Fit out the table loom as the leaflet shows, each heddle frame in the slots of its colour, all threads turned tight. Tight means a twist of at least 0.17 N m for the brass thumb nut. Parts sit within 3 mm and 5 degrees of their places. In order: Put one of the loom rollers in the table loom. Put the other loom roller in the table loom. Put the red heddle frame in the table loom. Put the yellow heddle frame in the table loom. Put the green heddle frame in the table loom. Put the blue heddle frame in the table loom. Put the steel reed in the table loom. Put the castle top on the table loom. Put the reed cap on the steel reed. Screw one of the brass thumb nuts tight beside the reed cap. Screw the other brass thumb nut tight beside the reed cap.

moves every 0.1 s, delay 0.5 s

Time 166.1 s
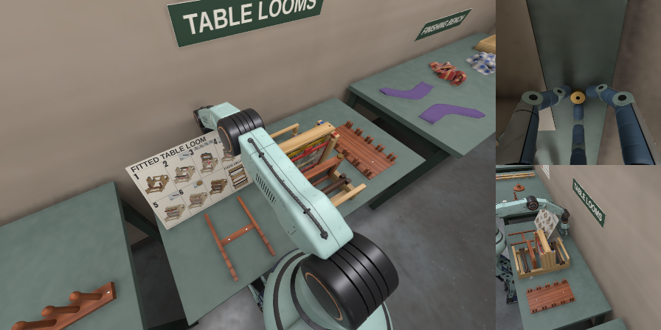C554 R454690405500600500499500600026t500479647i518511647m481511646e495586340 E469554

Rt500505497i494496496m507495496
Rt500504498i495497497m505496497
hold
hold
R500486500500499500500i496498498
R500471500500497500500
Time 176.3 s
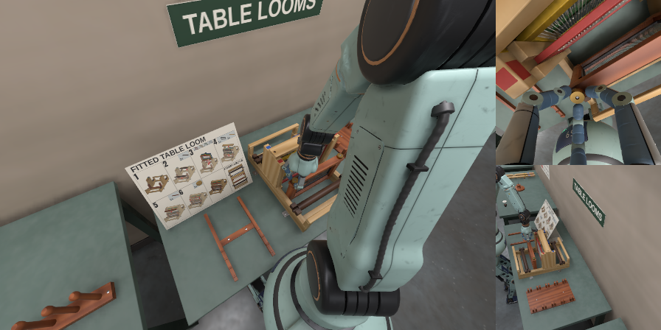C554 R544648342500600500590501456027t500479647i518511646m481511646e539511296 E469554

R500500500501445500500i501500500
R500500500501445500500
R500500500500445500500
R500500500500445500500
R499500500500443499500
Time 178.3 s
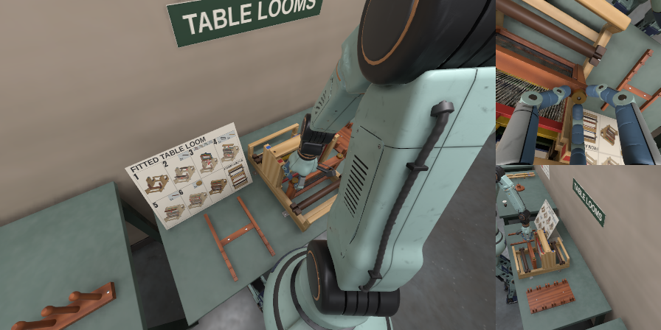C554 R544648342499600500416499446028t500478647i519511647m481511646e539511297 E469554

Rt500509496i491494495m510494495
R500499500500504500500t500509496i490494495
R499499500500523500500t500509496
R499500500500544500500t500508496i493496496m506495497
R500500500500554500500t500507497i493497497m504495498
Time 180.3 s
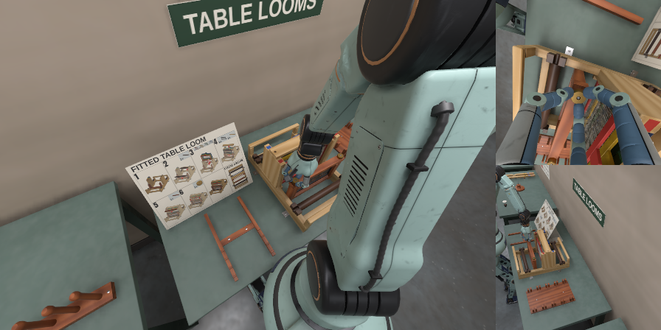C554 R544648342499600500477500597019t500483647i515508646m485510646e539511296 E469554

R501499500499555500500
R501499500500556500500
R500499500500556500500m506492496
R500500499500556500500
R500500499500555500500
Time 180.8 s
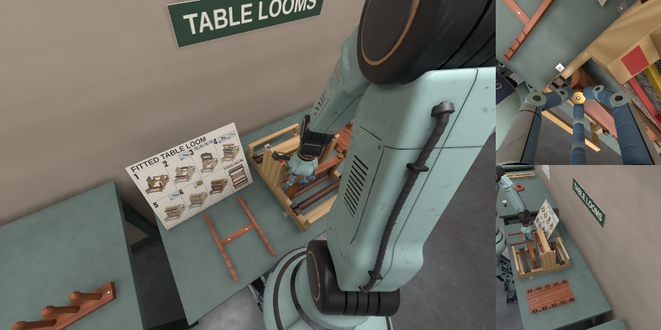C554 R544648342499600501573500568019t500483647i515508646m484510646e539511296 E469554

R500499499500556500500
R500499499499556500500
R500499499499555500500t500507497i493497497m505495497
R500499500500555500500t500503499i498499499m502498499
R500500500500548500500t500499500i501501500m499501500
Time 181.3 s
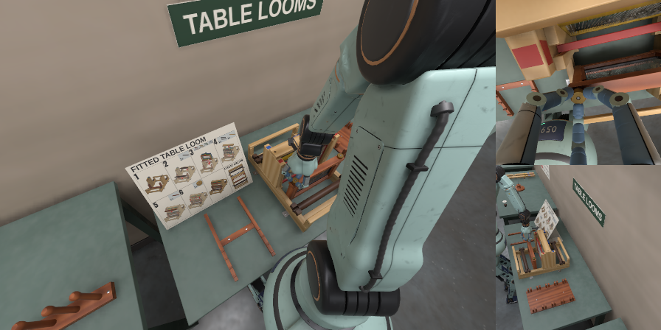C554 R544648342500600501596500471019t500483647i515508646m484509646e538511296 E469554

R500500500500510500500t500497500i503502500m497501500
R500500500500468500500t500497500m497501500
R500499500500448500500
R500499500500445500500t500498500m501500500
R500500500500444500500i501501500m500500501
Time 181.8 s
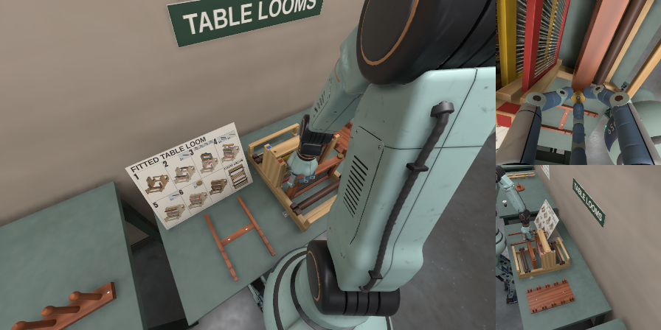C554 R544648342500600500525500403020t500482647i516508646m484510646e538511296 E469554

R498501500501443499500t500497499
R499500500501444499500
R500500500500444500500
R500500500500444500500i501500501
R500500500500445500500m499500500
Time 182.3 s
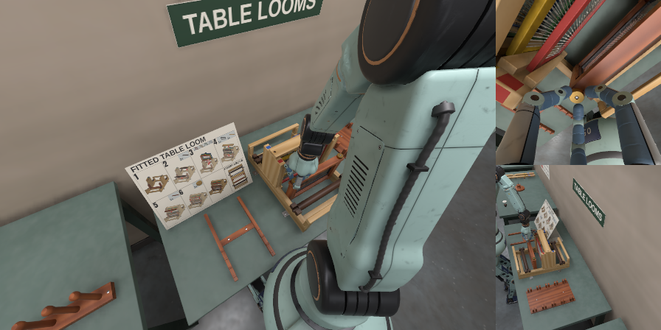C554 R544648342499600500579501438026t500479647i518510646m482511646e538511296 E469554

R500500500500444500500
R500500500500445500500
R500500500501444500500
R500500500501444500500
R500500500500444500500
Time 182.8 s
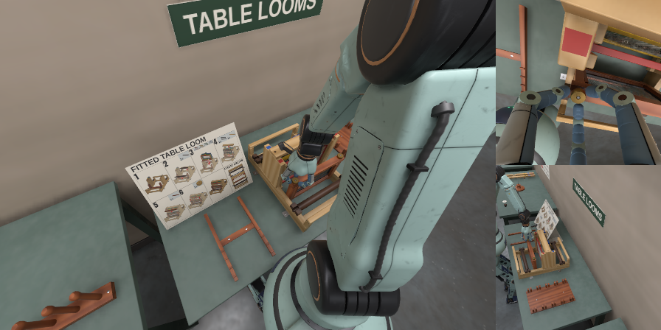C554 R544648342500600501593500537029t500477646i519511646m481511647e538511296 E469554

R499500500500444499500t500501500
R500500500500444500500
R500500500500444500500i500501500
R500500500500444500500
R500500500501444500500
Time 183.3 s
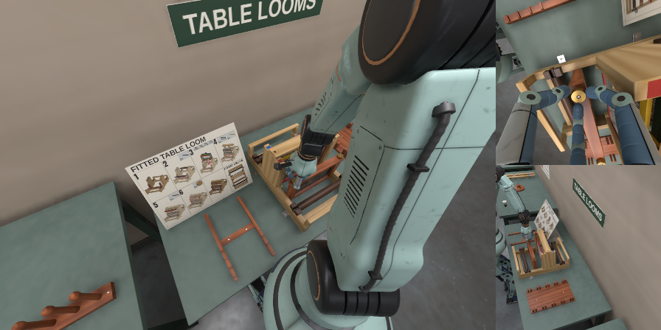C554 R544648342499600501515499599028t500477646i518511647m480511647e538511296 E469554

R500500500501445500500
R500500500500445499500
R500500500500445499500
R500500501500445500500
R500500500501444500500
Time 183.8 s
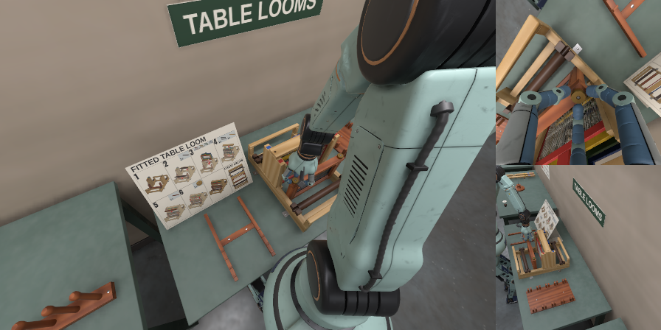C554 R544648342499600500421499562028t500478646i519511647m480511647e539511297 E469554

R498500500501444500500t500504501i495497500m501503501
R499500500500444500500m501501500
R501500500500447500500t500504500
R501500500501468500500t500501499i499499499m502500499
Rt500504498i495496497m505497498
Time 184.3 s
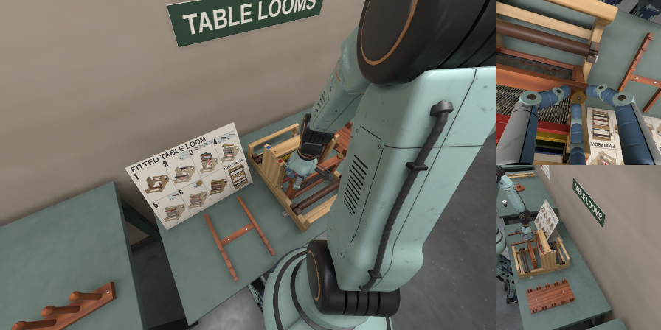C554 R544648342499600499407499464027t500478646i519511647m481509646e538511297 E469554

Rt500507497i492494495m509495496
R499500500500500500500t500505498i494496497m506496498
R500499500500504500500t500506498i493496497m506496498
R500499500499523500500
R500500500499544500500m506496497
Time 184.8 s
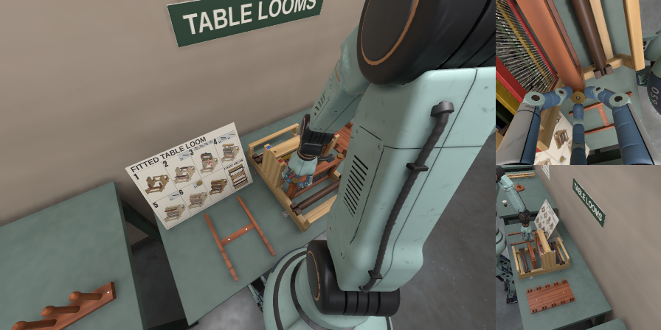C554 R544648342499600500462500407022t500481647i515510647m482510646e538511296 E469554

R500500500500554500500
R500500500500556500500t500506497i492496496m506495496
R500500500499556500500t500507497i490495495m507494496
R500500501499555500500t500508496m508493495
R500500501500555500500
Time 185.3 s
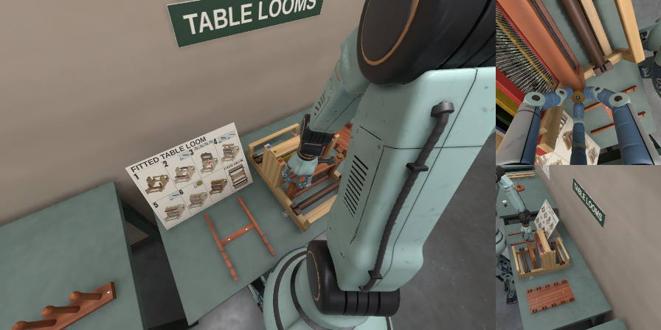C554 R544648342499600499442499419019t500482646i515508646m485510646e539511296 E469554

R500499500500556500500t500507497m507493496
R500499500499557500500i489495495m508493496
R500500500499556500500t500508497
R500500500500555500500
R501499500500555500500
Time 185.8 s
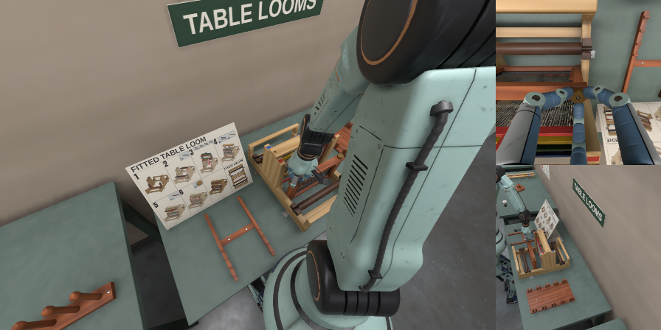C554 R544648342499600500400499508019t500483646i515508646m485510646e539511297 E469554

R501499500500555500500
R500500500500555500500
R500500500500556501500
R501500500500555501500
R501500500499555500500m507492495
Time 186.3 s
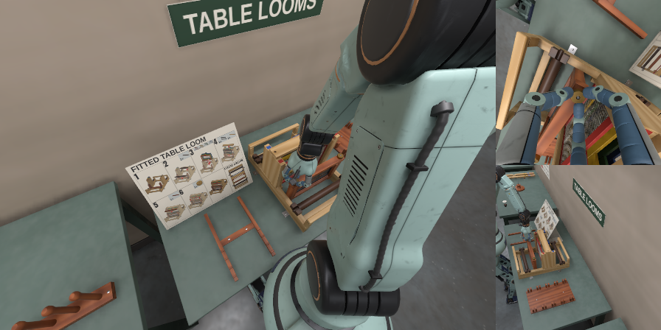C554 R544648342499600500458500591019t500483646i515508646m485510646e539511297 E469554

R500500500499556500500
R500500499500557500500
R500500499500556500500
R500500499500556500500
R500500499499555500500
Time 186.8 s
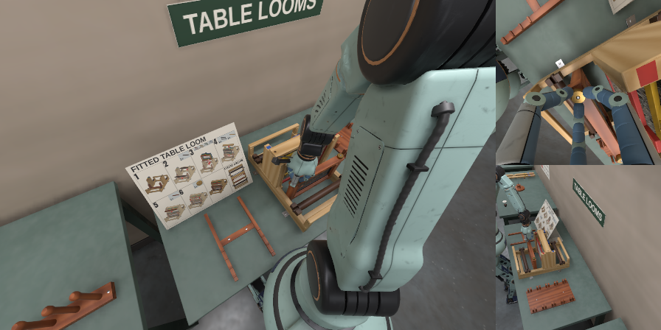C554 R544648342499600501557500582019t500482647i515508646m485509646e539511296 E469554

R500500499499556500500
R500500499500556500500
R500499500500556500500
R500499500500556500500t500506497i493496496m506494497
R499500500500556500500t500502499i497499499m502498499
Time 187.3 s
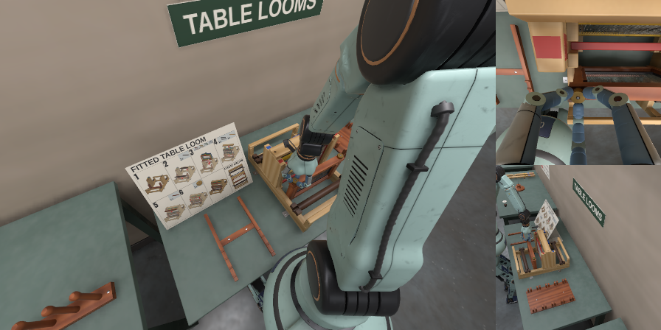C554 R544648342500600501600500492019t500482647i514508646m485509645e538511296 E469554

R499500500499548500500t500499500i501501500m499501500
R500500500500510500500t500497500i502502500m497501500
R500500500500468500500t500497500i502502500m497501500
R500500500500449500500
R500500500500444500500m501500500
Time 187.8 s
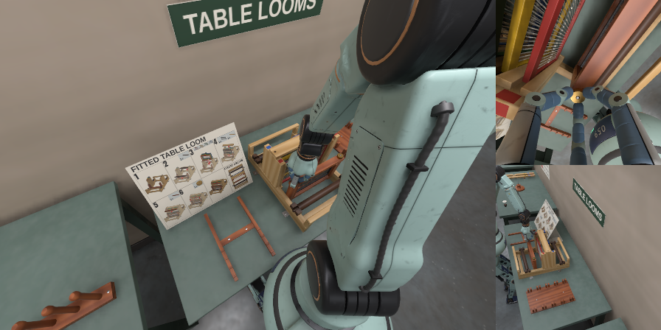C554 R544648342500600500544500410019t500482647i514508646m484509646e538511296 E469554

R500500500501444500500t500499500i502501500m501499500
R497500500501444499500t500498500
R498500500500444499500
R501500500500444500500m499501501
R501500500500445500500
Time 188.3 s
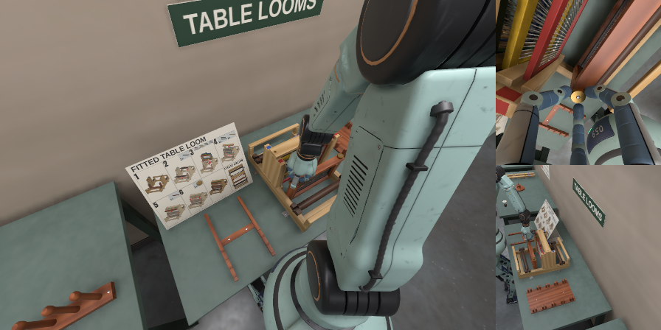C554 R544648342500600500564500423024t500481646i517510647m482511646e538511297 E469554

R500500500501445500500
R500500500501445500500m499501500
R500500500500445500500
R500500500500444500500
R500500500500444500500
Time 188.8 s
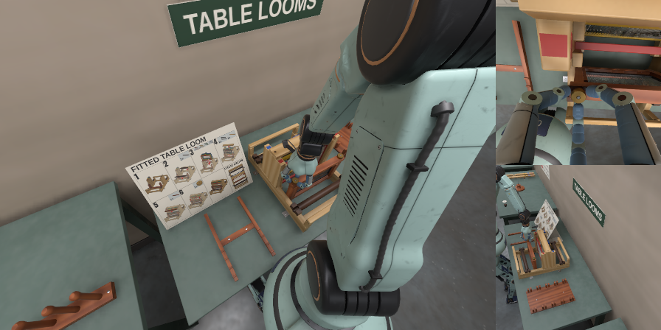C554 R544648342500600500598500518027t500478647i519511647m482510646e538511296 E469554

R500500500500445500500
R499500500501444499500i503499500
R500500500501444499500
R500500500500444500500
R500500500500445500500
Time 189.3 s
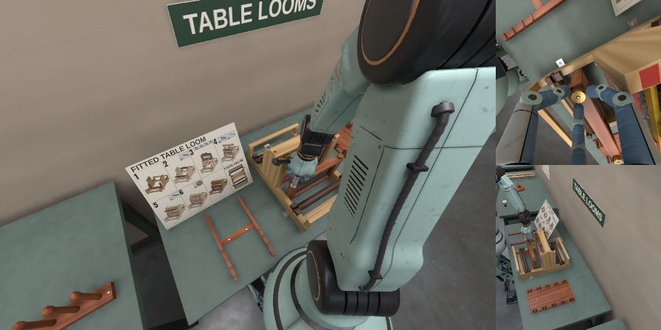C554 R544648342499600500535500594027t500478647i517513646m481511646e539511296 E469554

R500500501500444500500
R500500500500444500500
R500500500501444500500
R500500500501444500500
R500500500500445499500
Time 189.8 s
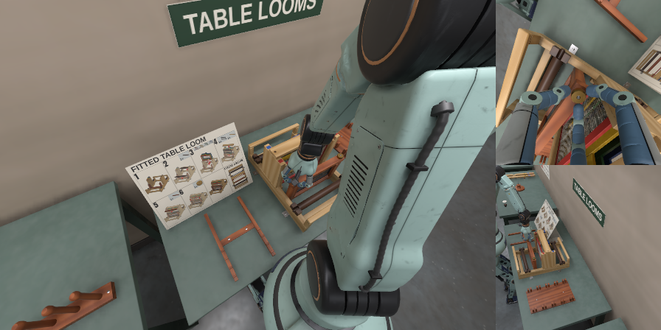C554 R544648342499600500436499577029t500478647i520511646m481511646e539511297 E469554

R500500500500445499500
R498500500501444500500t500506500i496498500m500503501
R499500500501444500500
R501500500500448500500i496498500
R500500500500468500500t500500499i496498500
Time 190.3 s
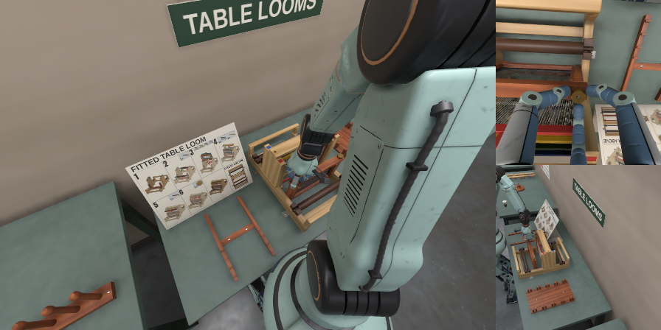C554 R544648342499600500401499484028t500478647i520511646m481508646e539511297 E469554

R500500500500489500500i496498500
Rt500503499i499499499m502499499
Rt500507498i495497497m506496497
R500500500500504500500t500508498i495497497m507496497
R499500500500523500500t500506498i496497498m504497498
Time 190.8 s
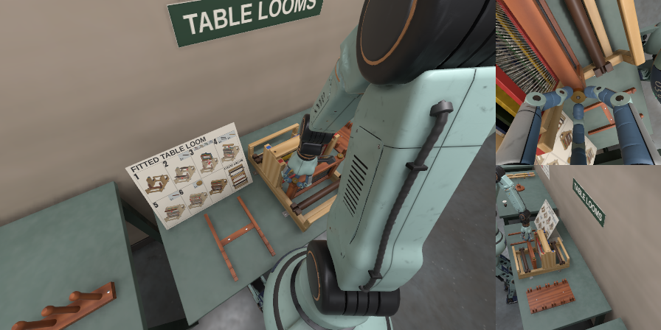C554 R544648342500600499458499409023t500482647i516509647m481511647e538511297 E469554

R499500500500544500500t500506498i495496497m504497498
R500500500500554500500t500507497i493496496m504496498
R500500500500555500500i491496496m505495498
R500500500499555500500t500508497i490496496m506494497
R500500500499556500500t500509496i489495495m507494496
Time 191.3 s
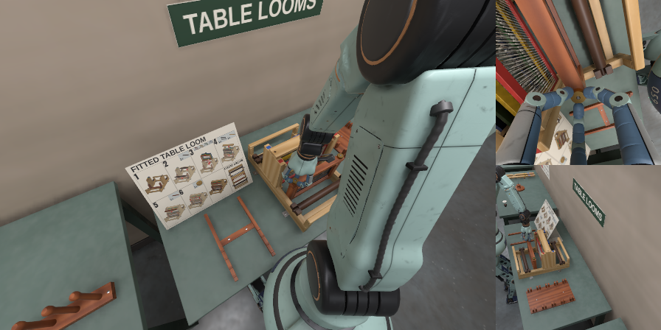C554 R544648342500600499456499410020t500483647i515509646m484510646e539511297 E469554

R500500500500556500500m508493496
R499500500500556500500t500508496i490495495m507494496
R500500500499556500500t500509496i489494494m508493496
R500500501499555500500
R500500501500555500500
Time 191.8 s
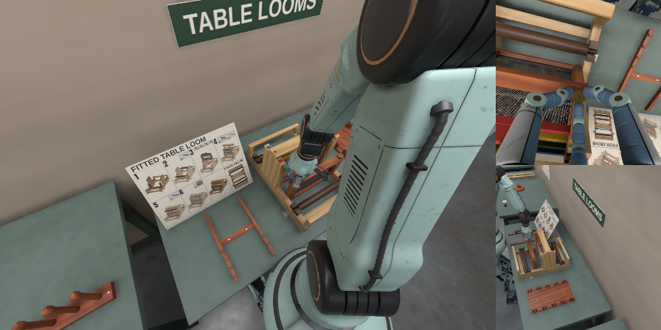C554 R544648342499600499401499488019t500483647i515508646m484510646e539511297 E469554

R500500500500555500500m507493496
R500500500500557501500
R500500500500556501500
R501500500500555500500
R500500500499555500500
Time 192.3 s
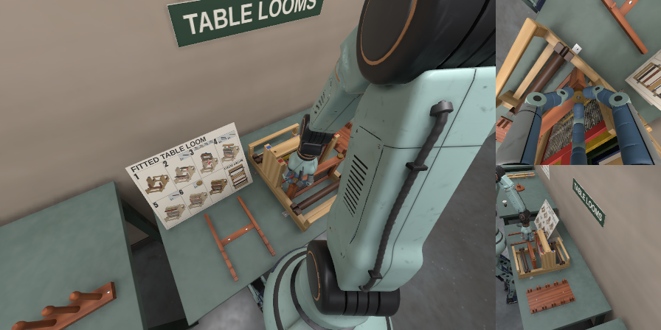C554 R544648342499600499439500580018t500483647i515508646m485510646e539511297 E469554

R500500500499556500500
R501500500500555500500
R501500500500556500500
R500500500500556500500
R500500500500556500500
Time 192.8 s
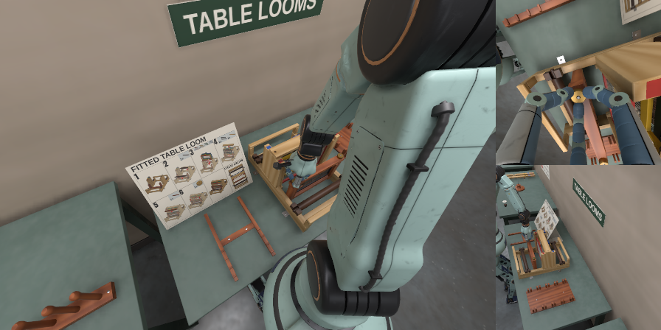C554 R544648342499600501539500592018t500483647i515508646m485510646e539511296 E469554

R501500499500556500500
R500500499499556500500
R500500500499556500500
R500500500500556500500
R500500499500556500500t500507497i492497496m505494497
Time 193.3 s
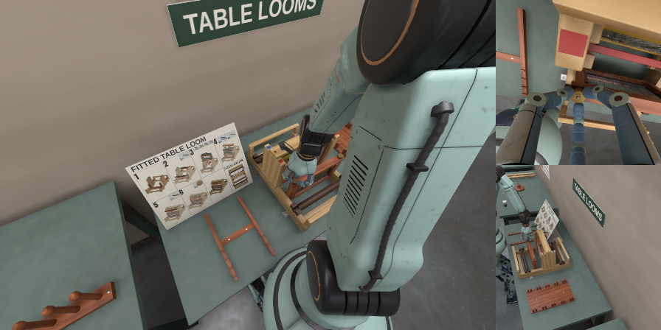C554 R544648342500600501599500513018t500483647i515508646m484509646e538511296 E469554

R500500500500556500500t500502499i497499499m502498499
R500500500499549500500t500499500i501501500m499501500
R500500500500510500500t500497500i503502500m497502500
R500500500500468500500t500497500i503502500m497502500
R500500500500448500500
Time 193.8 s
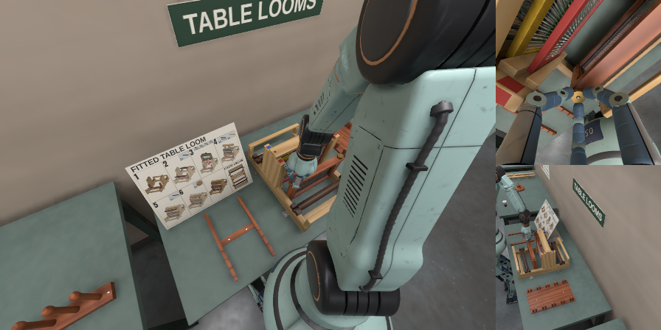C554 R544648342500600500561500421018t500483647i515508646m485509646e538511297 E469554

R500500500501444500500m500499500
R500500500501444500500t500498499m500499500
R497500500500444499500
R499500500500444499500t500498500
R501500500500443500500i501501500
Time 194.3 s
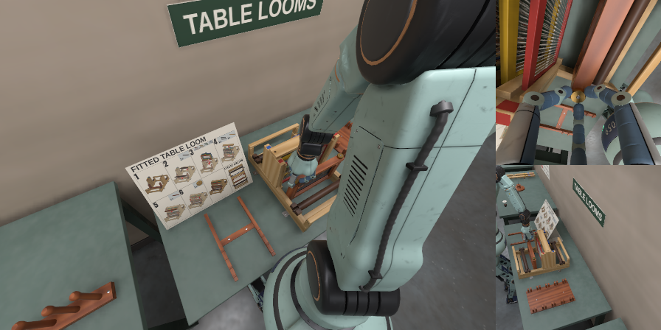C554 R544648342500600500546500411025t500480647i518510646m482511646e538511297 E469554

R501500499500445500500m499501501
R500500500501445500500
R500499500501444500500t500501500
R500499500500444500500
R500500500500445500500
